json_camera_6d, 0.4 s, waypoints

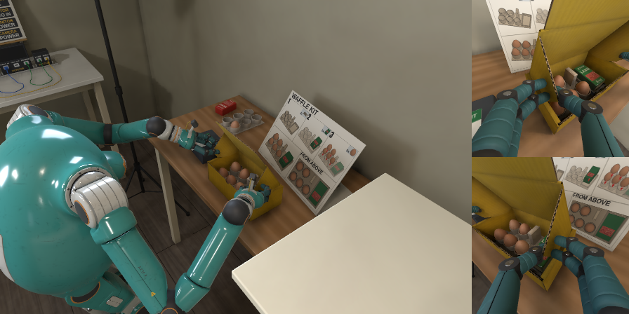R 72 105 1120, 30 -18 93, 94 20 -27, 3, tips 0 -9 146, 12 14 148, -12 8 147. L -75 -27 1281, 89 34 29, 2 63 -78, 3, tips 0 10 145, 12 -14 148, -12 -8 146. Base. Camera 916, 0 -78 -62
{"right": {"position": [0.072, 0.105, 1.120], "rotation": [0.139, -0.962, -0.234, 0.942, 0.201, -0.267], "gripper": 0.003, "thumb": [0.000, -0.009, 0.146], "index": [0.012, 0.014, 0.148], "middle": [-0.012, 0.008, 0.147]}, "left": {"position": [-0.075, -0.027, 1.281], "rotation": [0.450, -0.701, -0.554, 0.015, 0.626, -0.779], "gripper": 0.003, "thumb": [0.000, 0.010, 0.145], "index": [0.012, -0.014, 0.148], "middle": [-0.012, -0.008, 0.146]}, "base": [0.000, 0.000, 0.000]}

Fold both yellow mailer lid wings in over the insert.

{"right": {"position": [0.071, 0.110, 1.123], "rotation": [0.140, -0.964, -0.225, 0.948, 0.196, -0.252], "gripper": 0.000, "thumb": [0.000, -0.008, 0.146], "index": [0.012, 0.013, 0.148], "middle": [-0.012, 0.007, 0.147]}, "left": {"position": [-0.074, -0.019, 1.282], "rotation": [0.462, -0.690, -0.557, -0.004, 0.626, -0.780], "gripper": 0.000, "thumb": [0.000, -0.001, 0.140], "index": [0.012, 0.005, 0.141], "middle": [-0.012, -0.005, 0.146]}, "base": [0.000, 0.000, 0.000]}
